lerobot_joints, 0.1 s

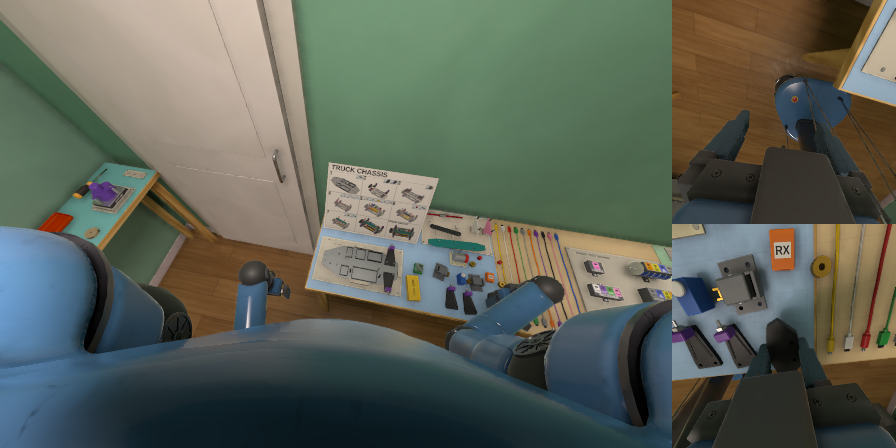R joints 56 10 80 0 -89 -54, 311 -561 866, 0 0 -100, -3 -100 0, 40. L joints 11 -29 122 0 -93 -11, 255 249 904, 0 0 -100, 0 -100 0, 94. Torso joints 818. Base. Camera 96 6 1727, 49 5 -87, 11 -99 0
{"right_j1.pos": 56.2, "right_j2.pos": 9.7, "right_j3.pos": 79.6, "right_j4.pos": 0.0, "right_j5.pos": -89.2, "right_j6.pos": -54.4, "right_grip.pos": 43, "left_j1.pos": 11.1, "left_j2.pos": -28.6, "left_j3.pos": 121.9, "left_j4.pos": 0.0, "left_j5.pos": -93.2, "left_j6.pos": -11.1, "left_grip.pos": 100, "t1.pos": 818.0, "forward.pos": 0.0, "left.pos": 0.0, "turn_left.pos": 0.0}

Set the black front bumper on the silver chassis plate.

{"right_j1.pos": 53.4, "right_j2.pos": 6.3, "right_j3.pos": 90.0, "right_j4.pos": 0.0, "right_j5.pos": -96.3, "right_j6.pos": -51.6, "right_grip.pos": 32, "left_j1.pos": 11.2, "left_j2.pos": -28.6, "left_j3.pos": 121.8, "left_j4.pos": 0.0, "left_j5.pos": -93.2, "left_j6.pos": -11.2, "left_grip.pos": 100, "t1.pos": 818.0, "forward.pos": -0.1, "left.pos": -0.1, "turn_left.pos": 0.0}
